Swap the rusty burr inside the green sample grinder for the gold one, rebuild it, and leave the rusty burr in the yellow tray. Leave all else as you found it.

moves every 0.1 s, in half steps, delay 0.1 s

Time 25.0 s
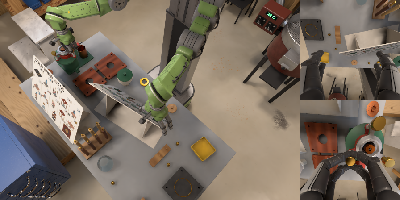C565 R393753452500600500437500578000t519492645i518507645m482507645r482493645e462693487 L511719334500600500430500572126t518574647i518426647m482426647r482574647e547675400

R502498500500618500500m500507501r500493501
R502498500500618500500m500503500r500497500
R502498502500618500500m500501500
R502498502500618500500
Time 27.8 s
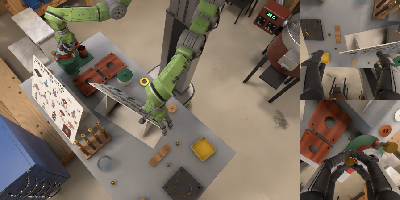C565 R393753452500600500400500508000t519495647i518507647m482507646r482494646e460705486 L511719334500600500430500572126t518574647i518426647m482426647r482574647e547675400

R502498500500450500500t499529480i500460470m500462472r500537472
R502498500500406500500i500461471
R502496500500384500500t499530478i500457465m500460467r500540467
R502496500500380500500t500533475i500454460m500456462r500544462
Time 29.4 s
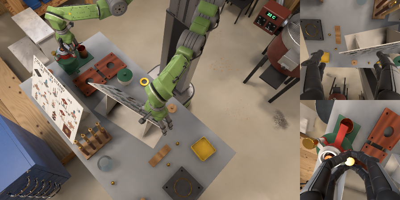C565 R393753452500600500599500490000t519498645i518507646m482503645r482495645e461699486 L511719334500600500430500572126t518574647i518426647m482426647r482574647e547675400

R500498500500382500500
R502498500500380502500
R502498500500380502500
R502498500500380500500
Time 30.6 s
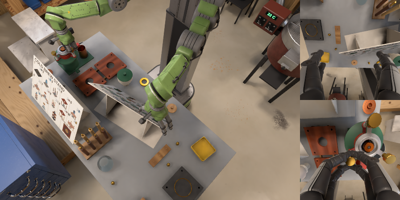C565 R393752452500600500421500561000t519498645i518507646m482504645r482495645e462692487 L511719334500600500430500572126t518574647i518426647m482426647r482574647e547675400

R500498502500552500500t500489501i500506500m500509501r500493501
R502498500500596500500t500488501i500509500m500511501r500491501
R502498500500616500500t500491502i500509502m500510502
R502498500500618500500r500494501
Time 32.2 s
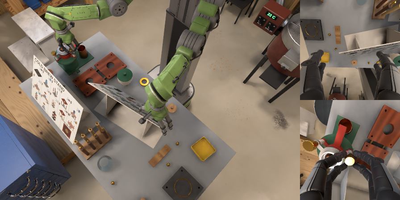C565 R393752452500600500588500452014t519485647i518515647m482515647r482485646e461701486 L511719334500600500430500572126t518574647i518426647m482426647r482574647e547675400

R502498502500618500500
R502498500500618500500
R502498500500618500500
R502500502500618500500
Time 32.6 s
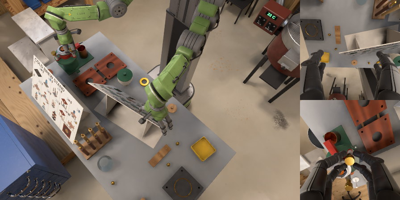C565 R393752452500600501509501400014t519485647i518515647m482515647r482485646e461703486 L511719334500600500430500572126t518574647i518426647m482426647r482574647e547675400

R500498502498618500500
R502498502498618500500t500503500i500497500m500497500r500502500
R502498500500618500500t500506500i500495500m500495500r500505500
R502500502500618500500m500495500
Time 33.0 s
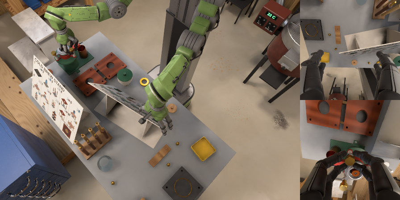C565 R393752452500600500437500422013t519486647i518515647m482515647r482485646e460704486 L511719334500600500430500572126t518574647i518426647m482426647r482574647e547675400

R502498502500618500500t500506500i500495500m500495500r500505500
R502498502500610500500t500506500i500495500m500495500r500505500
R502498500500570500500i500495500m500495500r500505500
R502498500500526500500i500495500m500495500r500505500
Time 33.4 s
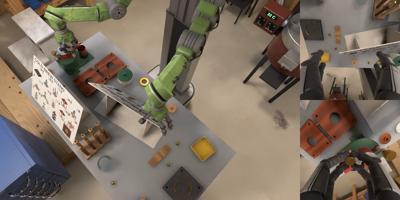C565 R393752452500600500400500496000t519493647i518509647m482509647r482491647e460706486 L511719334500600500430500572126t518574647i518426647m482426647r482574647e547675400

Rt500508496i500489495m500488495r500510495
Rt500521488i500471483m500471482r500528483
R502500500500492500500t500528481i500462472m500462472r500537473
R502498500500450502500t500533476i500456463m500456463r500543465
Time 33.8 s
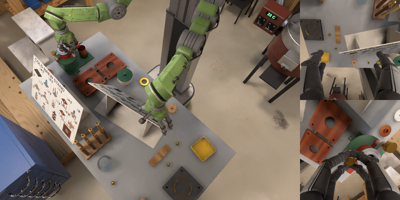C565 R393752452501600500400501507000t519496646i518506647m482505646r482495646e460706486 L511719334500600500430500572126t518574647i518426647m482426647r482574647e547675400

R502498500500406502500t499528481i500461470m500462471r500537472
R502498500500386500500t499530478i500457465m500459466r500541467
R502498500500382500500t499533475i500454460m500455461r500544462
R502498500500380500500t500536471i500451454m500453455r500547456
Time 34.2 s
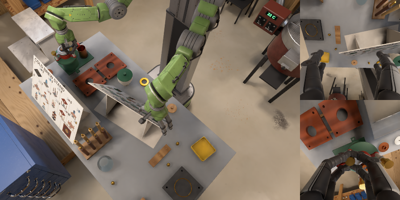C565 R393752452500600500412500453000t519497646i518506646m482504646r482495645e461705486 L511719334500600500430500572126t518574647i518426647m482426647r482574647e547675400

R502498500500380500500
R502498500500380500500
R502498500500380500500
R502498500500380500500
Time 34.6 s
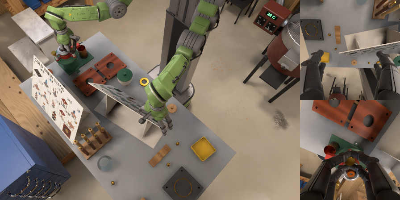C565 R393752452500600500492500400000t519498645i518506646m482504645r482495645e461704486 L511719334500600500430500572126t518574647i518426647m482426647r482574647e547675400

R502498500500380500500
R502498502500380500500
R502498502500380500500
R502498502500382500500
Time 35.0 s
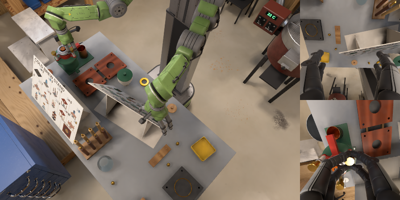C565 R393752452500600500572500431000t519498645i518506646m482504646r482495645e461702486 L511719334500600500430500572126t518574647i518426647m482426647r482574647e547675400

R502498500500382502500
R502498500500380502500
R502498500500380500500
R500498500500380500500
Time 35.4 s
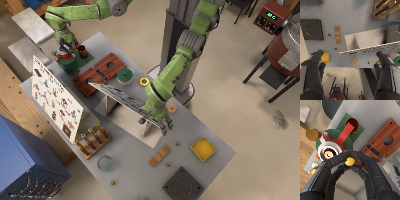C565 R393752452500600500600500501000t519498645i518506646m482504646r482495645e461700486 L511719334500600500430500572126t518574647i518426647m482426647r482574647e547675400

R500498500500380500500
R502498500500380500500
R502498500500380502500
R502498502500380502500
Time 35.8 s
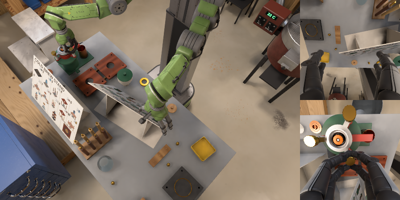C565 R393752452500600500553500585000t519498645i518506646m482504646r482495645e462697486 L511719334500600500430500572126t518574647i518426647m482426647r482574647e546675400

R502498502500382500500
R502500500500380500500
R502500500500380500500
R502498500500380500500
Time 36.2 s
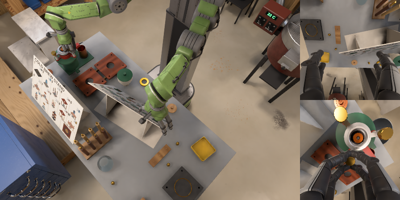C565 R393752452500600500468500595000t519498645i518506646m482504646r482495645e462695486 L511719334500600500430500572126t518574647i518426647m482426647r482574647e547675400

R502500502500390500500t499534472i500451455m500453456r500546457
R500500502500436500500t499525481i500460469m500463470r500537471
R500498500500492500500t499505495i500485491m500487492r500513492
R502498500500552500500t499489501i500506500m500508500r500492501
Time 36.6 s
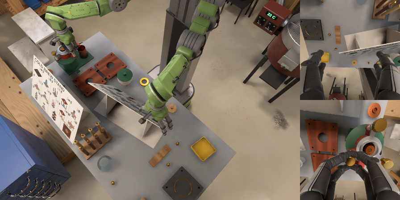C565 R393752452500600500420500560000t519497645i518506646m482504646r482495645e462693486 L511719334500600500430500572126t518574647i518426647m482426647r482574647e546675400

R502500500498596500500t500488502i500509501m500510501r500490502
R500500502498616500500t500491502i500509501m500509501r500491502
R502498502500618500500i500507501m500507501r500494501
R502498502500618500500m500503500
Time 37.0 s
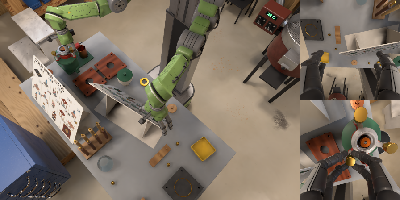C565 R393752452500600500476500597011t519486647i518513646m482513646r482487647e462696487 L511719334500600500430500572126t518574647i518426647m482426647r482574647e547675400

R502498500500618500500i500501500m500501500
R502498502500620500500
R502498502500618500500
R502498500500618500500
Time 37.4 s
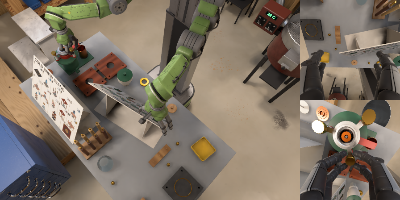C565 R393752452500600500550500586014t519485647i518515646m482515646r482485646e462698486 L511719334500600500430500572126t518574647i518426647m482426647r482574647e547675400

R502500500500618500500
R502500502500618500500
R500498502500618500500
R502498502500618500500
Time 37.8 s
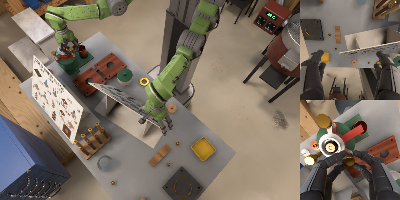C565 R393752452500600500599500516014t519485647i518515646m482515646r482485646e462700486 L511719334500600500430500572126t518574647i518426647m482426647r482574647e547675400

R502498500500618500500
R502498500500618500500
R502500500500618500500
R502500502500620500500
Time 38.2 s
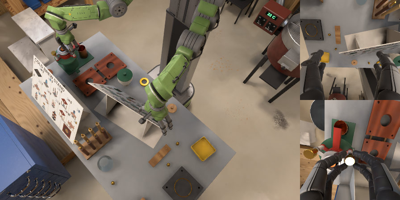C565 R393752452500600500576500435014t519485647i518515646m482515646r482485646e461702486 L511719334500600500430500572126t518574647i518426647m482426647r482574647e547675400

R502498502500618500500
R502498502500618500500
R502498500498618500500
R502500502498618500500
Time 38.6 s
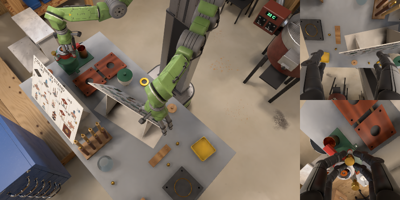C565 R393752452500600501487501401014t519485647i518515646m482515646r482485646e461704486 L511719334500600500430500572126t518574647i518426647m482426647r482574647e547675400

R500498502500618500500t500504500i500498500m500498500r500502500
R502498502500618500500t500506500i500495500m500496500r500505500
R502498500500620500500m500496500
R502500500500618500500t500506500i500495500m500495500r500505500
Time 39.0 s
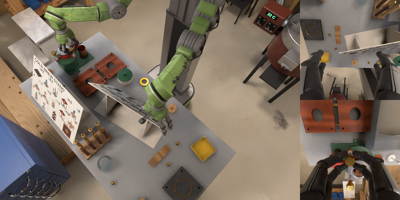C565 R393752452500600500415500447007t519489647i518513647m482513646r482488647e460706486 L511719334500600500430500572126t518574647i518426647m482426647r482574647e547675400

R502498502500610500500t500506500i500495500m500495500r500505500
R502498502500570500500i500495500m500495500r500505500
R502498502500526500500i500495500m500495500r500499500
Rt500502499i500498499m500499499r500501499
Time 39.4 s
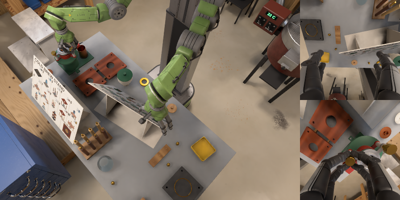C565 R393752452501600500400501508000t519494647i518508647m482509647r482493647e460706486 L511719334500600500430500572126t518574647i518426647m482426647r482574647e547675400

Rt500517491i500477488m500478488r500522488
R502500500500492500500t500529481i500462472m500463473r500539473
R502498500500450500500t500529480i500461470m500462472r500538472
R502498500500406500500i500461471r500537473
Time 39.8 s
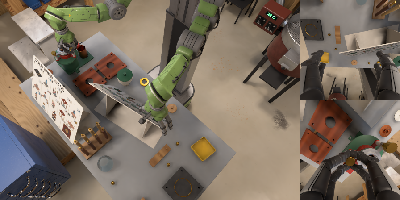C565 R393752452501600500400501502000t519497646i518506646m482505645r482496645e460706486 L511719334500600500430500572126t518574647i518426647m482426647r482574647e547675400

R502498500500384500500t499531478i500457466m500460468r500541468
R502498500500380500500t499533474i500454460m500457463r500544462
R502498500498380500500t499536471i500452455m500454458r500546457
R502498500498382500500
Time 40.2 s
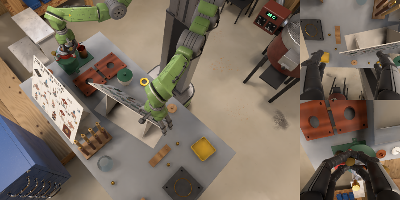C565 R393752452500600501432501426000t519497646i518506646m482505645r482496645e460705486 L511719334500600500430500572126t518574647i518426647m482426647r482574647e547675400

R502498500500382500500
R502496500500380500500
R502496500500380500500
R502498500500380500500
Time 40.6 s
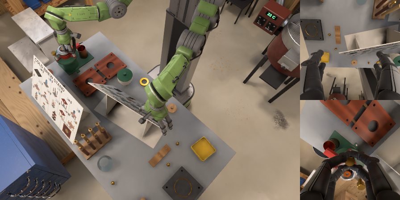C565 R393752452500600500514500401000t519498646i518506646m482504645r482496645e461704486 L511719334500600500430500572126t518574647i518426647m482426647r482574647e547675400

R502498500500380502500
R502496500500380500500
R502498500500380500500
R502498500500380500500
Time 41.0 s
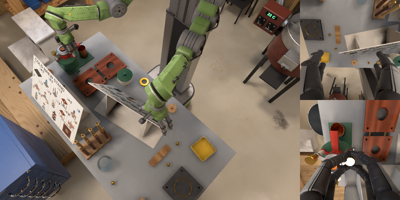C565 R393752452500600500586500448000t519498646i518506646m482504645r482496645e461702486 L511719334500600500430500572126t518574647i518426647m482426647r482574647e547675400

R502498500500380500500
R502498500500380500500
R502498500500382500500
R502498500500380500500
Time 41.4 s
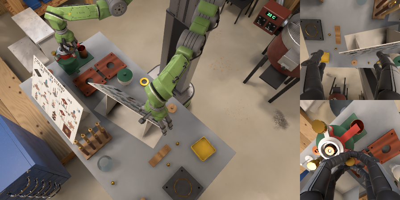C565 R393752452500600500597500523000t519498646i518506646m482504645r482496645e461700486 L511719334500600500430500572126t518574647i518426647m482426647r482574647e547675400

R502498500498380500500
R502498500498380500500
R502496500500382502500
R502496500500380502500
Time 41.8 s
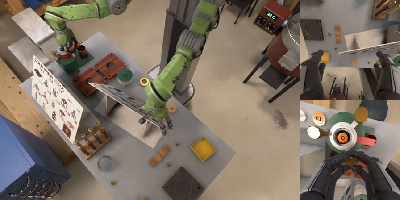C565 R393752452500600500533500594000t519498645i518506646m482505645r482496645e462697486 L511719334500600500430500572126t518574647i518426647m482426647r482574647e547675400

R502498500500380500500
R502498502500380500500
R502498500500382500500
R502498500500390500500t500534472i500452456m500455459r500546458
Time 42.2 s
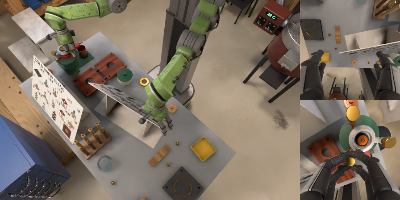C565 R393752452500600500448500586000t519498645i518506646m482504645r482496645e462695486 L511719334500600500430500572126t518574647i518426647m482426647r482574647e547675400

R502498500500434500500t500525481i500461470m500464472r500536472e498482500 Le498502498
R502498500500492500500t500505495i500485491m500488493r500512493
R502498500498552500500t499489501i500506500m500508501r500492501
R502498500498596500500t499488502i500509501m500510502r500489502
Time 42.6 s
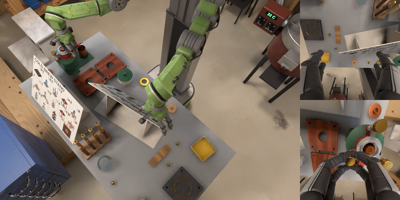C565 R393752452500600500424500565000t519495645i518506645m482506645r482495645e462693487 L511719334500600500430500572126t518574647i518426647m482426647r482574647e546675400

R500498502500616500500r500490502
R502498502500618500500t500495501i500507502
R502498502500618500500
R502498502500618500500i500501500m500501500
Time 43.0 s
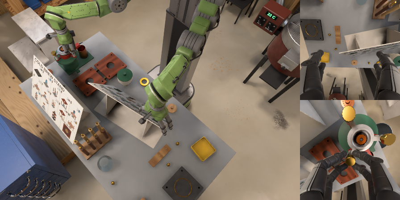C565 R393752452500600500498500600013t518485647i518515647m482514647r482485647e462696487 L511719334500600500430500572126t518574647i518426647m482426647r482574647e547675400

R502500502500620500500
R502500502500620500500
R502498500500618500500
R502498500500618500500
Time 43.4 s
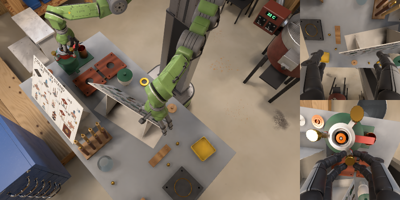C565 R393752452500600500576501565014t518485647i518515647m482515647r482485647e462698487 L511719334500600500430500572126t518574647i518426647m482426647r482574647e547675400

R502498500500618500500
R500498502500618500500
R502500502500618500500
R502500502500618500500
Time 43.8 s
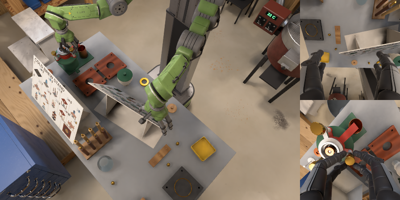C565 R393752452500600500599500483014t518485647i518515647m482515647r482485647e462701486 L511719334500600500430500572126t518574647i518426647m482426647r482574647e546675400

R502498500500618500500
R502498500500618500500
R502498500500618500500
R502498502498618500500
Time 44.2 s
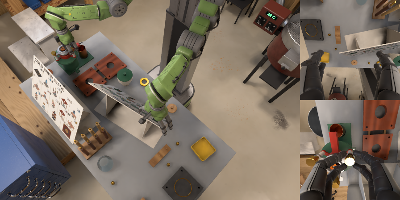C565 R393752452499600500560501420014t518485647i518515647m482515647r482485647e461702486 L511719334500600500430500572126t518574647i518426647m482426647r482574647e546675400

R500498502498618500500
R502500502500618500500
R502500502500618498500
R502498500500618500500t500503500i500497500m500497500r500503500
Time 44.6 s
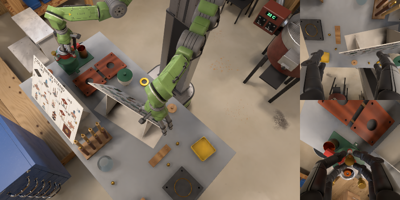C565 R393752452500600500476500403014t518485647i518515647m482515647r482485647e461704486 L511719334500600500430500572126t518574647i518426647m482426647r482574647e547675400

R502498502500618500500t500505500i500495500m500495500r500505500
R502498502500618500500t500505500i500495500m500495500r500505500
R502498502500618500500t500505500i500495500m500494500r500505500
R502498500500610502500t500505500i500495500m500494500r500505500
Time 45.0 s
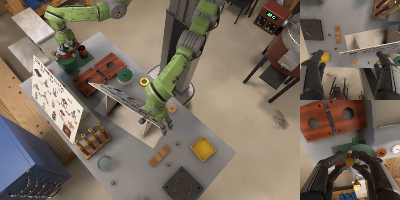C565 R393752452501600500406501466005t518490647i518511647m482511647r482489647e460705486 L511719334500600500430500572126t518574647i518426647m482426647r482574647e547675400

R502498500500570502500t500505500i500495500m500494500r500506500
R502498502500526500500t500501499i500499499m500498499r500502499
Rt500515493i500479489m500478488r500522489
R502500500t500526484i500465476m500464475r500535476
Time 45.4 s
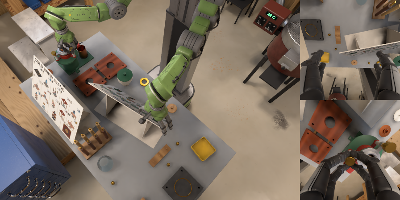C565 R393752452500600500400500508000t518493647i518508647m482507647r482493647e460705486 L511719334500600500430500572126t518574647i518426647m482426647r482574647e547675400

Rt500529482i500461472m500460471r500539471
R502498500498492500500
R502498500498450500500t500530479i500458467m500458466r500541467
R502498500500406500500t500526482i500462472m500462471r500537472
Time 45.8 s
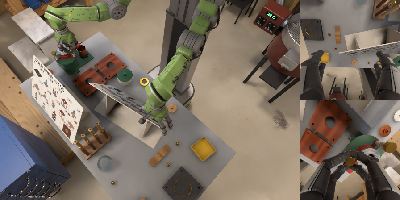C565 R393752452500600500400500501000t519496646i518505645m482505646r482495646e460705486 L511719334500600500430500572126t518574647i518426647m482426647r482574647e546675400

R502498500500386500500t500528481i500460470m500460469r500539469
R502498500500382500500t499531477i500457464m500457463r500543463
R502498500500380500500t499534474i500453459m500454458r500546458
R502498500500380500500t499535472i500452456m500452455r500547455
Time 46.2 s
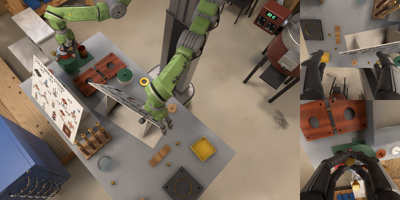C565 R393752452500600500432500427000t519497645i518505645m482504646r482495646e460704486 L511719334500600500430500572126t518574647i518426647m482426647r482574647e546675400

R502498500500380500500t500535472
R502498500500380500500m500453455
R502498500500380500500
R502498500500380500500
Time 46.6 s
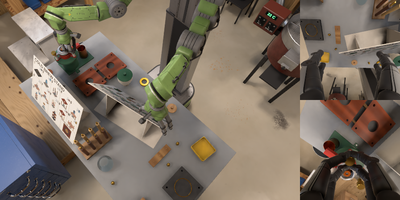C565 R393752452500600500503500400000t519497645i518505645m482504645r482495646e461703486 L511719334500600500430500572126t518574647i518426647m482426647r482574647e546675400

R502498500500380500500
R502498502500380500500
R502498502500380500500
R502498500500382500500
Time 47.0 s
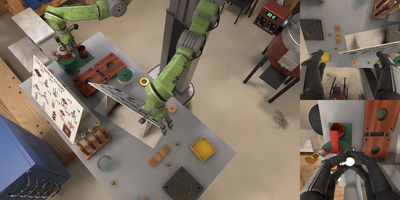C565 R393752452500600500586500448000t519497645i518505645m482504645r482495646e461701486 L511719334500600500430500572126t518574647i518426647m482426647r482574647e547675400

R502498500500382500500
R502498502498380500500
R502498500498380500500
R502498500500380502500
